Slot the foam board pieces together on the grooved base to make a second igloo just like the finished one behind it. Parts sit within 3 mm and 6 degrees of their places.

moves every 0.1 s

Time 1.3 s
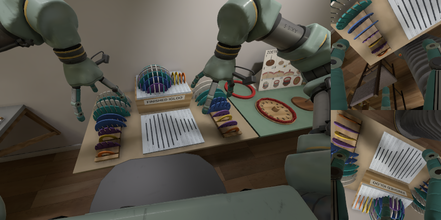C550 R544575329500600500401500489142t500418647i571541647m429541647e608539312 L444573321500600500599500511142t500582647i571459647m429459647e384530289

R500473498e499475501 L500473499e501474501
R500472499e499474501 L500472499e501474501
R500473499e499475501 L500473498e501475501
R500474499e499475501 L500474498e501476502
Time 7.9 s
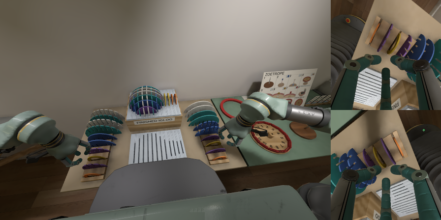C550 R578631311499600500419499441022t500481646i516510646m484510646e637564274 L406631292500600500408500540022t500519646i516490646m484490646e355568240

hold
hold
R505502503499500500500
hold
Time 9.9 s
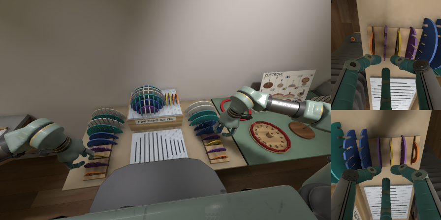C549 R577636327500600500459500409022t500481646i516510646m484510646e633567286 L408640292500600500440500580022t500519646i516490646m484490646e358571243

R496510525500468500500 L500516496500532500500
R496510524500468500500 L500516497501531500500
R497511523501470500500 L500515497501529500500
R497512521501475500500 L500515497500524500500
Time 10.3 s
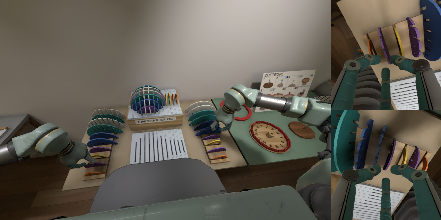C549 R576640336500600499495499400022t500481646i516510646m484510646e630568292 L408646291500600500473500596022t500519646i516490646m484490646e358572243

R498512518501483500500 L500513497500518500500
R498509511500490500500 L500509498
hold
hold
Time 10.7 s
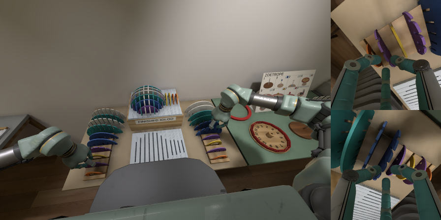C549 R576644340500600499511499401022t500481646i516510646m484510646e627569295 L408650291500600500488500599022t500519646i516490646m484490646e359573243

hold
hold
L500504498500501500500
L500510497
L500517497
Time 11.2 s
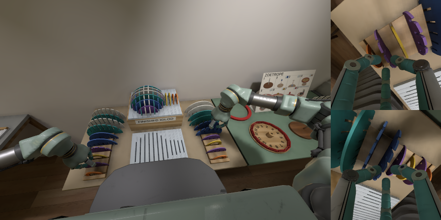C549 R575644341500600499511499401022t500481646i516510646m484510646e627569295 L407651291500600500489500599022t500519646i516490646m484490646e359574243

L501520498
L500518499
L500512499
L500506499
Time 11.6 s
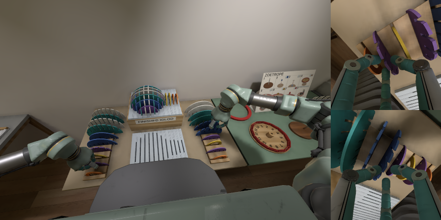C549 R575644341500600499511499401022t500481646i516510646m484510646e627569295 L407658290500600500489500599022t500519646i516490646m484490646e359576244

hold
hold
hold
Lt500496500i497502500m503502500
Lt500495500i496502500m504502500
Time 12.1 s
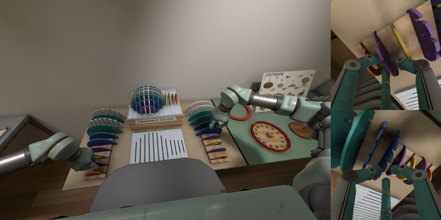C549 R575644341500600499511499401022t500481646i516510646m484510646e627569295 L407658290500600500489500599021t500518647i516491646m484491646e360577244

Lt500495500i496502500m504502500
Lt500495500i496502500m504502500
Lt500495500i496503500m504503500
Lt500495500i496503500m504503500
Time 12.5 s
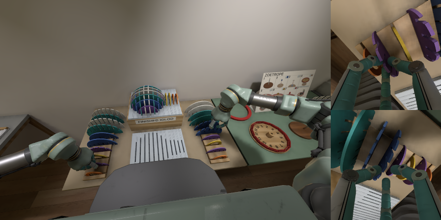C549 R575644341500600499511499401022t500481646i516510646m484510646e627569295 L407658290500600500489500599010t500512647i512493647m488493647e360577244

Lt500499499i499501499m501501499
Lt500487492i484510489m516510489
Lt500475483i471518475m529518475
Lt500467475i465522464m535522464
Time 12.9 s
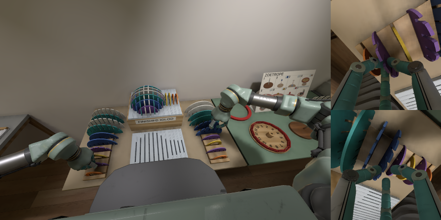C549 R575644341500600499511499401022t500481646i516510646m484510646e627569295 L407658290500600500489500599001t500510646i506495644m494495644e360577244

Li469521468m531521468
Li468520466m532520466
Lt500469477
hold
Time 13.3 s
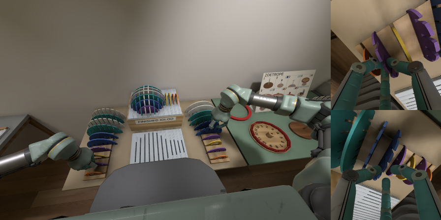C549 R575644341500600499511499401022t500481646i516510646m484510646e627569295 L407658290500600500489500599000t500509645i505495644m495495644e360577244

hold
L501490499
L501481499
L502466500500503500500
L505457500500507500500
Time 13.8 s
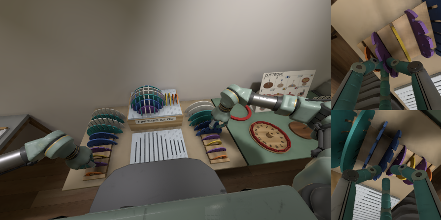C549 R576644341500600499511499401022t500481646i516510646m484510646e627569295 L408653290500600500490500599000t500509645i505494644m495495644e359575243

L510452504500515500500
L518453507500523499500
L526459511500530499500e505493529
L533467514500533499500e509497539
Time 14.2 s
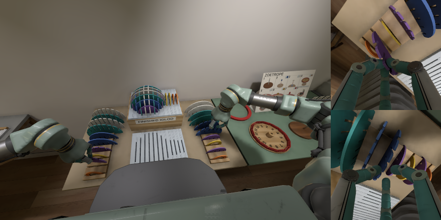C549 R576644341500600500511500401022t500481646i516510646m484510646e627569295 L413638293501600500512500599000t500509645i505494644m495495644e359571248

L538476516500534499500e515501548
L541482518499534499500e518501553
L543488518499534499500e523504555
L544493519499533499500e526504555
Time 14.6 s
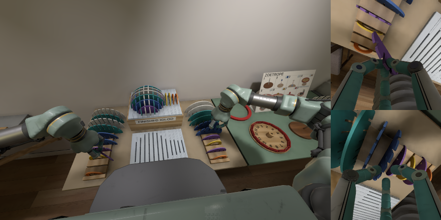C549 R575644341500600499511499401022t500481646i516510646m484510646e627569295 L426632299502600499550500587000t500509645i505494644m495495644e364571263

L545498519499533499500
L545502519499533499500
L544506519500534499500
L542511518500534499500
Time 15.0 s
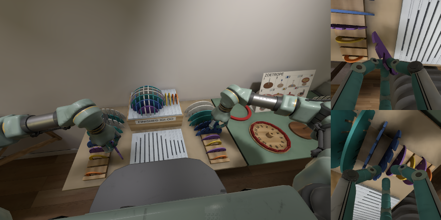C550 R575644340500600499511499401022t500481646i516510646m484510646e627569295 L441632305502600497579500561000t500509645i505494643m495495644e374572281

L539518517500534499500
L535525515499533499500
L529535512499530499500
L521542509499526499500
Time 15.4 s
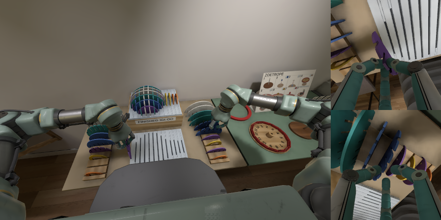C550 R575644340500600499511499401022t500481646i516510646m484510646e627569295 L453640311501600495596500527000t500509645i505494643m495495644e385576292

L512542505500518499500
L505535502
L501522499
hold
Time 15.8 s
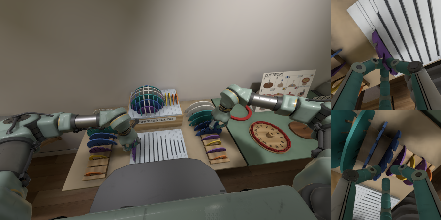C550 R575644340500600499511499401022t500481646i516510646m484510646e627569294 L456653312501600494599500512000t500509645i505494643m495495644e390582294

hold
hold
hold
R499503500501500500500 L500497498501501501500
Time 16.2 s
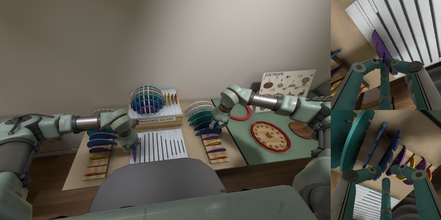C550 R575644340500600500511500401022t500481646i516510646m484510646e627569295 L456654312501600495599499512000t500509645i505494643m495495644e390583294

R498508500 L500496497502502502500
R498514499 L501498497
R499518499 L500501497
R499516499 L500505498
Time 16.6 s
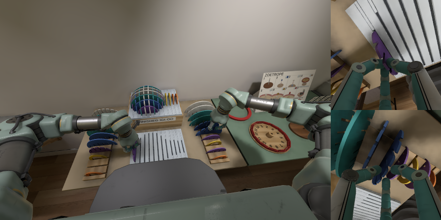C550 R575649341500600500511500401022t500481646i516510646m484510646e626571295 L456654312499600497600501510000t500509645i505494643m495495644e390582295

R499512499 L499507499
L499506501
L499504503501500500500
L499504501504500501500
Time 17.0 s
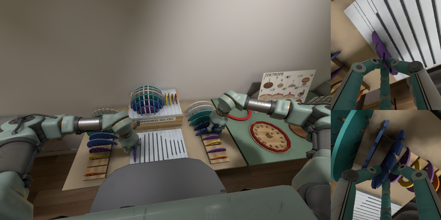C550 R575652341500600500511500401022t500481646i516510646m484510646e626573295 L456656312499600497599501510000t500509645i505494643m495495644e391583294

L500505497506500501500
L500504495506500501500
hold
hold
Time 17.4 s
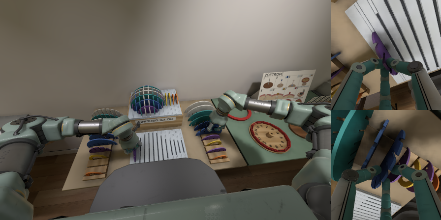C549 R575652341500600500511500401022t500481646i516510646m484510646e625573295 L456657312498600503599502510000t500509645i504494643m495495644e391585294

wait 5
R499498499
hold
hold
Rt500504500i496497500m504497500 Lt500483490i482512486m518512486
Lt500500501i499500500m501500500
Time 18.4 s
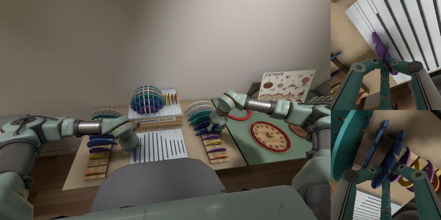C549 R575652341500600500511500401018t500483646i515509647m485509647e625573295 L456657312498600503599502510000t500509645i505494644m495494644e391585294

Lt500501500i501499500m499499500
Rt500504500i496498500m504498500 Lt500502500i502499500m498499500
Ri496498500m504498500 Lt500503499i502499499m498499499
Rt500504500i496498500m504498500 Li502499499
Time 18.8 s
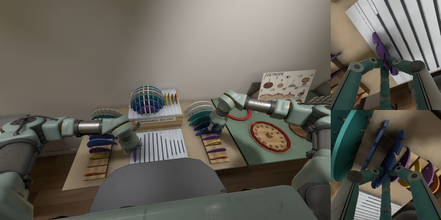C550 R575652341500600500511500401009t500487646i511506647m489506647e625573295 L456657312498600503599502510007t500513646i507492644m492493644e391585294

Rt500499500i495497500m505497500 Lt500502499
Rt500505498i493495496m507495496 Lt500502500i503500501m497499501
Rt500519489i478487483m522486483 Lt500502501i504500502m496499502
Rt500531479i468481468m532481468 Lt500502501i505499502m495499502
